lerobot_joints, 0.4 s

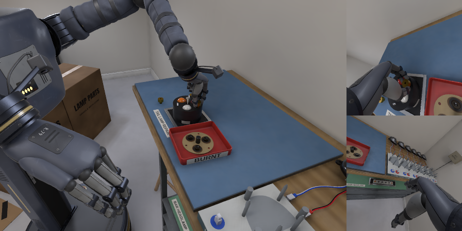R joints 69 70 -44 136 70 -95 58, 430 -262 208, 0 0 -100, 100 0 0, 96, tips 15 -12 123, 21 106 124, 4 106 125, -13 107 122, -28 104 102. L joints 114 22 -127 93 85 -88 133, 577 197 105, -1 0 -100, -37 -93 1, 16, tips 15 -31 124, 24 -63 125, 6 -62 125, -10 -41 58, -21 -40 52. Torso joints 692. Base. Camera 595 -431 497, -14 79 -59, 98 18 1
{"right_j1.pos": 68.7, "right_j2.pos": 69.6, "right_j3.pos": -44.4, "right_j4.pos": 136.2, "right_j5.pos": 70.2, "right_j6.pos": -94.9, "right_j7.pos": 58.0, "right_grip.pos": 100, "right_thumb_x.pos": 15.0, "right_thumb_y.pos": -12.0, "right_thumb_z.pos": 123.1, "right_index_x.pos": 21.1, "right_index_y.pos": 105.7, "right_index_z.pos": 124.2, "right_middle_x.pos": 4.0, "right_middle_y.pos": 106.3, "right_middle_z.pos": 125.3, "right_ring_x.pos": -12.5, "right_ring_y.pos": 106.7, "right_ring_z.pos": 121.6, "right_little_x.pos": -28.1, "right_little_y.pos": 104.4, "right_little_z.pos": 102.2, "left_j1.pos": 114.2, "left_j2.pos": 22.2, "left_j3.pos": -126.7, "left_j4.pos": 92.7, "left_j5.pos": 84.8, "left_j6.pos": -88.1, "left_j7.pos": 133.1, "left_grip.pos": 17, "left_thumb_x.pos": 15.1, "left_thumb_y.pos": -31.2, "left_thumb_z.pos": 123.8, "left_index_x.pos": 24.5, "left_index_y.pos": -62.8, "left_index_z.pos": 124.9, "left_middle_x.pos": 6.3, "left_middle_y.pos": -61.5, "left_middle_z.pos": 124.8, "left_ring_x.pos": -10.0, "left_ring_y.pos": -40.6, "left_ring_z.pos": 57.7, "left_little_x.pos": -21.3, "left_little_y.pos": -40.1, "left_little_z.pos": 52.4, "t1.pos": 691.9, "forward.pos": 0.0, "left.pos": 0.0, "turn_left.pos": 0.0}

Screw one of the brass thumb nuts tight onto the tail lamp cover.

{"right_j1.pos": 68.6, "right_j2.pos": 69.8, "right_j3.pos": -44.4, "right_j4.pos": 136.1, "right_j5.pos": 70.3, "right_j6.pos": -94.9, "right_j7.pos": 57.9, "right_grip.pos": 100, "right_thumb_x.pos": 14.9, "right_thumb_y.pos": -12.0, "right_thumb_z.pos": 123.1, "right_index_x.pos": 21.1, "right_index_y.pos": 105.6, "right_index_z.pos": 124.3, "right_middle_x.pos": 3.9, "right_middle_y.pos": 106.3, "right_middle_z.pos": 125.3, "right_ring_x.pos": -12.6, "right_ring_y.pos": 106.7, "right_ring_z.pos": 121.6, "right_little_x.pos": -28.2, "right_little_y.pos": 104.3, "right_little_z.pos": 102.2, "left_j1.pos": 115.3, "left_j2.pos": 38.7, "left_j3.pos": -124.8, "left_j4.pos": 108.3, "left_j5.pos": 64.1, "left_j6.pos": -65.9, "left_j7.pos": 95.7, "left_grip.pos": 1, "left_thumb_x.pos": 16.0, "left_thumb_y.pos": -46.4, "left_thumb_z.pos": 118.4, "left_index_x.pos": 22.9, "left_index_y.pos": -54.3, "left_index_z.pos": 122.3, "left_middle_x.pos": 6.0, "left_middle_y.pos": -54.2, "left_middle_z.pos": 121.5, "left_ring_x.pos": -10.4, "left_ring_y.pos": -40.9, "left_ring_z.pos": 57.1, "left_little_x.pos": -20.9, "left_little_y.pos": -40.2, "left_little_z.pos": 52.3, "t1.pos": 691.2, "forward.pos": 0.0, "left.pos": 0.0, "turn_left.pos": 0.0}
